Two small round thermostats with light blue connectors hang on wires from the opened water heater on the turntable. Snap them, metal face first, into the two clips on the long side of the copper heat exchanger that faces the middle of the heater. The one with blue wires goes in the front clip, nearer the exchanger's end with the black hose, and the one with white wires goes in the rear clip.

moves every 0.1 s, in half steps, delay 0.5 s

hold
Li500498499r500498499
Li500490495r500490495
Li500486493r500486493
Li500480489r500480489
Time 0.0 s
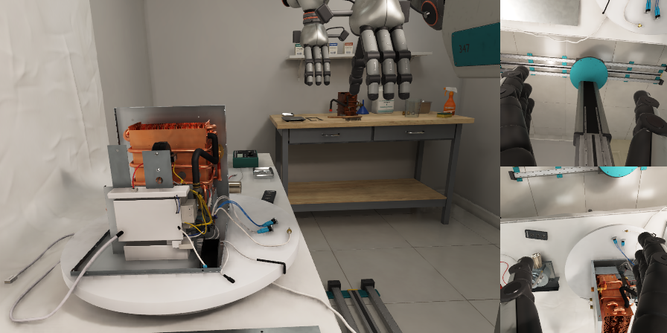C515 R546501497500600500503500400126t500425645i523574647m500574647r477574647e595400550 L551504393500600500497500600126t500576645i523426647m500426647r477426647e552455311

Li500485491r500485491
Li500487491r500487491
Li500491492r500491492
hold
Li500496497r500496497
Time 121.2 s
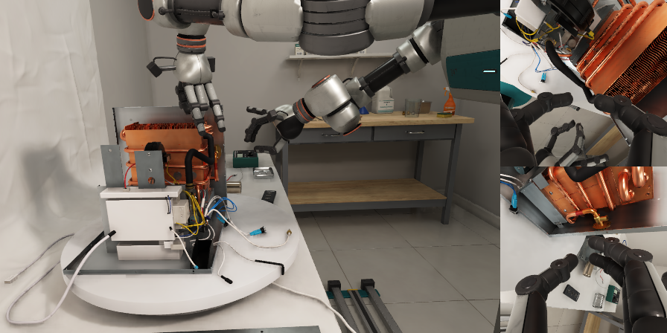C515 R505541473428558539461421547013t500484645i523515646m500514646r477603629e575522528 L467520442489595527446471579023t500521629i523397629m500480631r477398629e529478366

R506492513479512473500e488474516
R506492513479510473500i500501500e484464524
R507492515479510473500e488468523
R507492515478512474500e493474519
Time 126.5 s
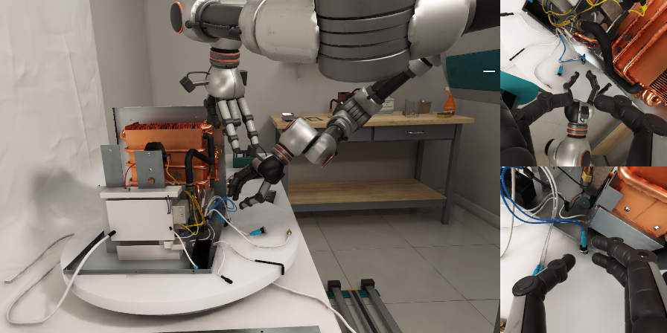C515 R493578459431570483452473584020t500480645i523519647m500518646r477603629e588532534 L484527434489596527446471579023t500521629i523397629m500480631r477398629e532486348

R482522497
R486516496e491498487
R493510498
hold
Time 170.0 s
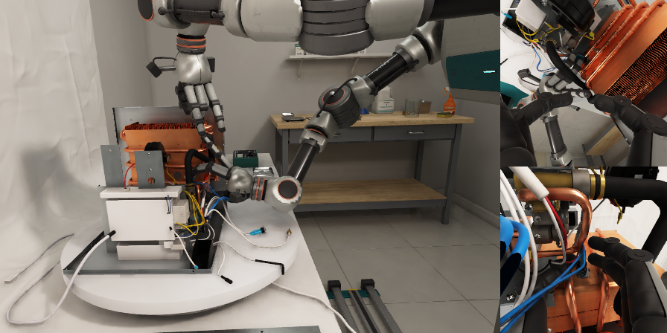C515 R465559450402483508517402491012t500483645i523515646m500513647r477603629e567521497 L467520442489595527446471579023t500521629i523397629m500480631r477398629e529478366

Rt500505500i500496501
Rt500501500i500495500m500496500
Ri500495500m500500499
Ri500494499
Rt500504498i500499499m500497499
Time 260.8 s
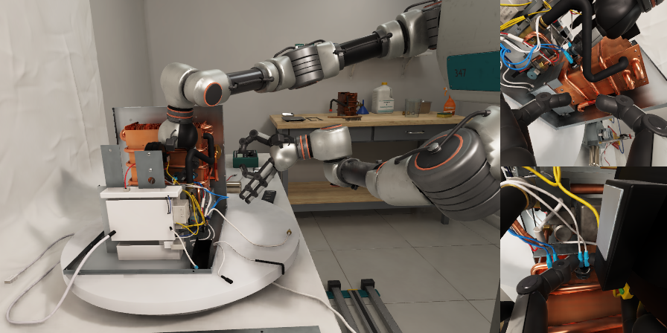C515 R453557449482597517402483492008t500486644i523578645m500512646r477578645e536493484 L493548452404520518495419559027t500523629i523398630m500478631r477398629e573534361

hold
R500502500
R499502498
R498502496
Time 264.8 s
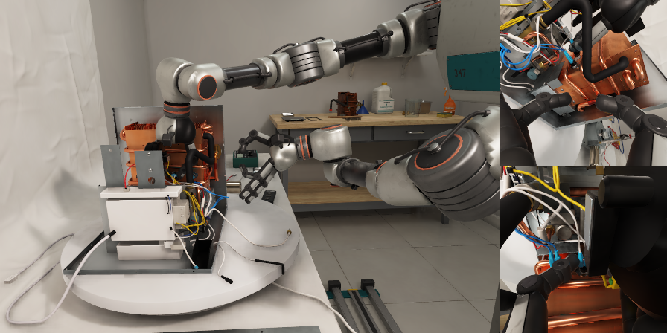C515 R453554448485598516401486493008t500486644i523578645m500512646r477578645e536492481 L493548452404520518495419559027t500523629i523398630m500478631r477398629e573534361

R501506506501500502500
R499508507
hold
R499506507
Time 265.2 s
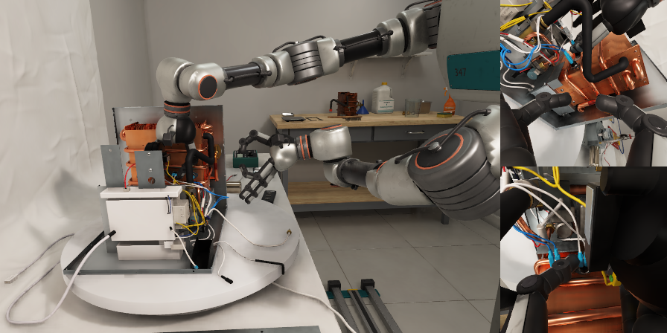C515 R453554449485598516401486493008t500486644i523578645m500512646r477578645e536491482 L493548452404520518495419559027t500523629i523398630m500478631r477398629e573533361

R499508507
R499508507
R499508507
hold
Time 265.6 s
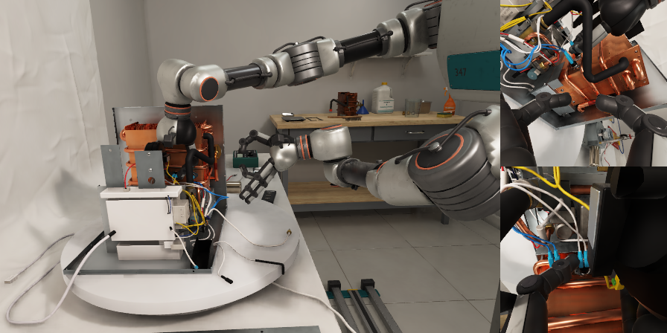C515 R453555449484597516401485492008t500486644i523578645m500512646r477578645e536491483 L493548452404520518495419558027t500523629i523398630m500478631r477398629e573533361

hold
hold
R500502504
R499502503
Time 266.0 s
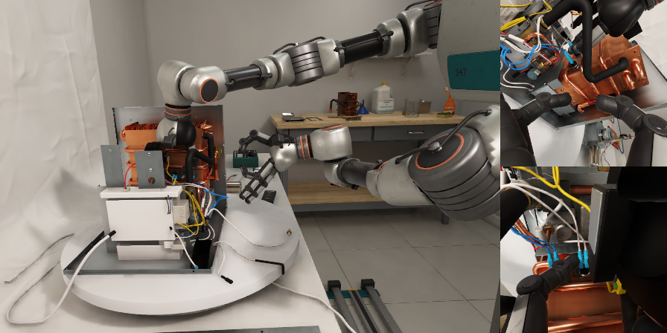C515 R453556449484597517401485492008t500486644i523578645m500512646r477578645e536492482 L493548452404520518495419558027t500523629i523398630m500478631r477398629e573533361

R498502501
R499500498
R500500496
R500500496
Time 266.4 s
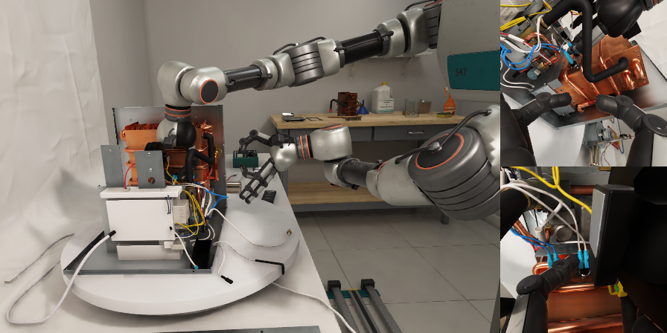C515 R453556449484597517401485492008t500486644i523578645m500512646r477578645e536492482 L493548452404520518495419558027t500523629i523398630m500478631r477398629e573533361

R500502496499500503500
hold
R501502497501500502500
R504504498
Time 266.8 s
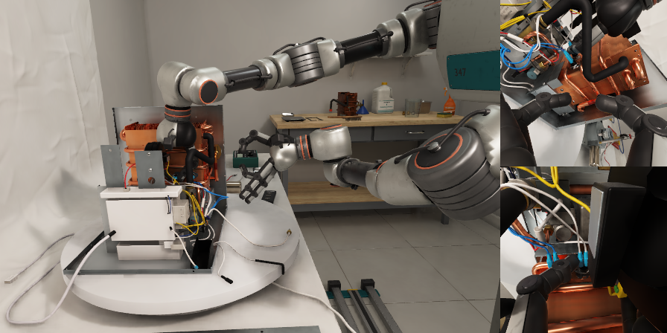C515 R453556449484597517401485493008t500486644i523578645m500512646r477578645e536492482 L493548452404520518495419559027t500523629i523398630m500478631r477398629e573533361

R504504498501500502500
hold
hold
R496496495498498496500
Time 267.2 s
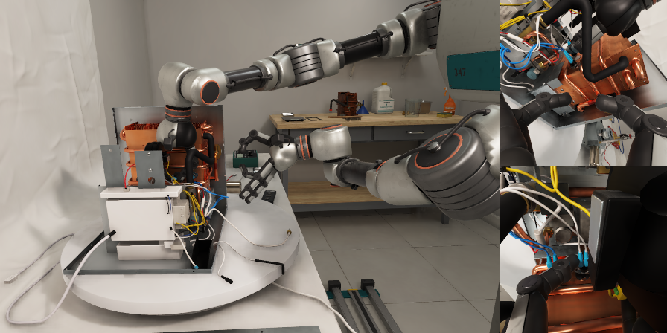C515 R453556448483597516402484493008t500486644i523578645m500512646r477578645e536492482 L493548452404520518495419559027t500523629i523398630m500478631r477398629e573533361

R492490493496498495500
R492486493496496497500
R491484495
R491480495502496499500t500524488m500457467
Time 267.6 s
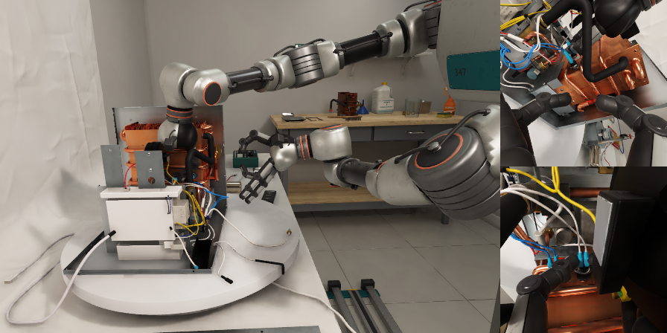C515 R453557448482597516402483493008t500486644i523578645m500512646r477578645e536493484 L493548452404520518495419559027t500523629i523398630m500478631r477398629e573533361

R492478497504494498500
R493478499505494497500
R494476501505496497500
R496476500505496497500
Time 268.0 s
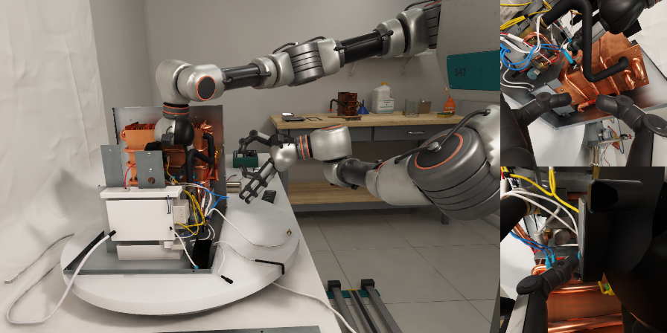C515 R452555447485598513401485492008t500486644i523578645m500512646r477578645e536491481 L493548452404520518495419559027t500523629i523398630m500478631r477398629e573533361

R496478502505496497500
R498482505504496498500
R497486508504498498500t500526487m500458469
R499492512502500499500
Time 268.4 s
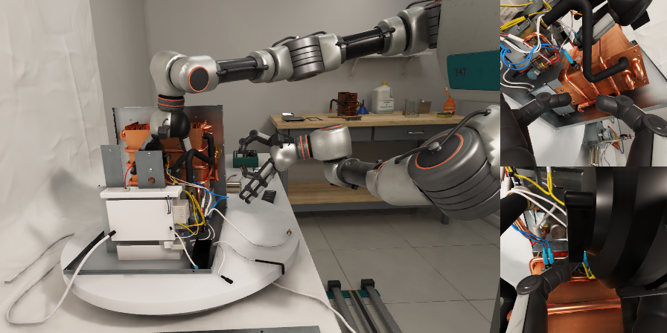C515 R450550447486598514402487488008t500485644i523578645m500512646r477578645e535488477 L493548452404520518495419559027t500523629i523398630m500478631r477398629e573533361

R500498509
hold
R499500503
hold
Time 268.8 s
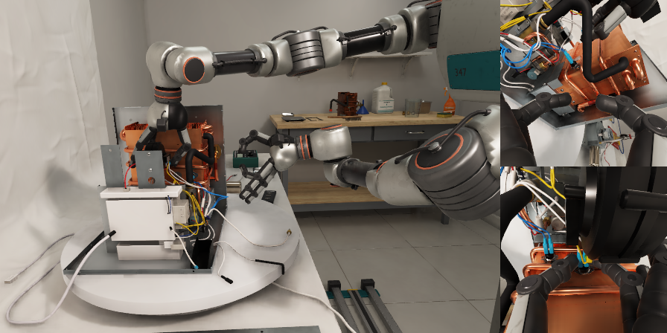C515 R450546447487598517402489484008t500485645i523578645m500511646r477578645e535485474 L493548452404520518495419559027t500523629i523398630m500478631r477398629e573533361

hold
hold
R501502502
R501506502
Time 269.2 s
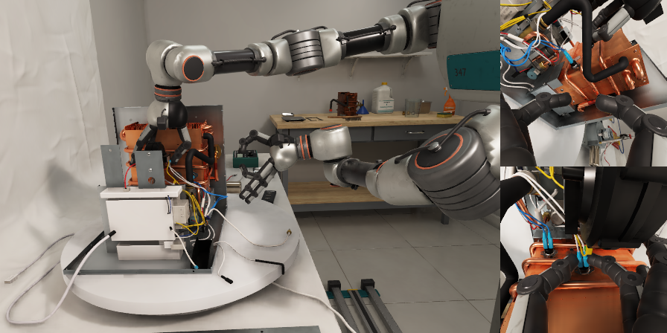C515 R449545449487598518402490484008t500485645i523578645m500511646r477578645e535485475 L493548452404520518495419559027t500523629i523398630m500478631r477398629e573533361

R498506501
R498506501
hold
hold
hold
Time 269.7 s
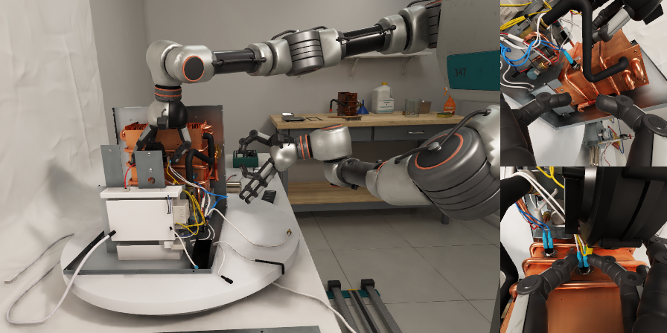C515 R450545449487598518402490484008t500485645i523578645m500511646r477578645e535485475 L493548452404520518495419559027t500523629i523398630m500478631r477398629e573533361

Rt500521490i500499500m500464477
Rt500515493i500498501m500472483r500499500
Rt500511496m500478489
Rt500508497i500500501m500482491
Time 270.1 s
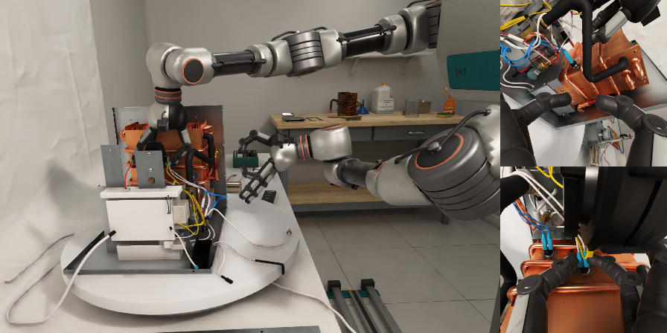C515 R449546449487598518402490484008t500485645i523578645m500511646r477578645e535485475 L493548452404520518495419559027t500523629i523398630m500478631r477398629e573533361

Rt500507498i500501500m500486493
Rt500506498m500489495
Rt500506498m500491496
Rt500505498i500502499m500492497r500502499
Ri500504498m500494498r500504498
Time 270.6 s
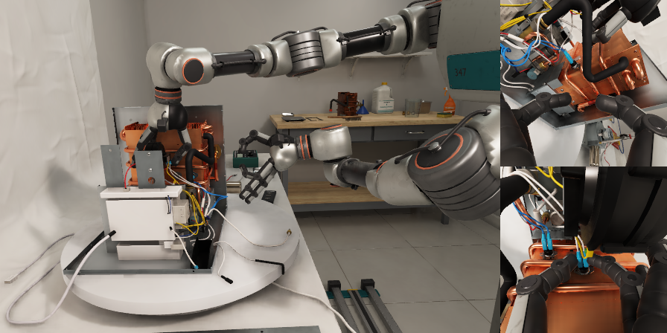C515 R449546449487598518402490484010t500484645i523576646m500511646r477577646e535485475 L493548452404520518495419559027t500523629i523398630m500478631r477398629e573533361

Ri500506497r500506497
R498502501t500504499i500507496m500494498r500507497
R498504501i500506496m500494498r500506497
R497504499i500505497r500505497
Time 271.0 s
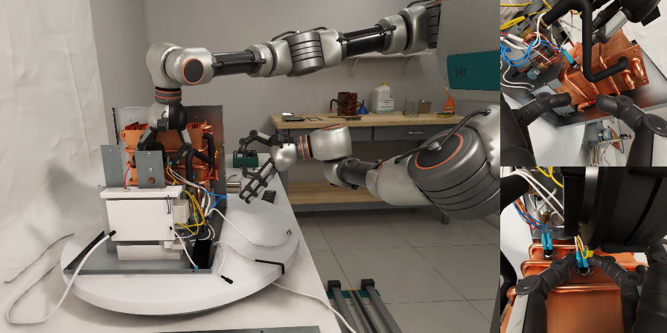C515 R449546449487598518402490484011t500483645i523577646m500511646r477577645e535485475 L493548452404520518495419559027t500523629i523398630m500478631r477398629e573533361

R497504499i500504498m500495498r500504498
R498504501i500504498r500503498
R498504501
R498504501r500502499
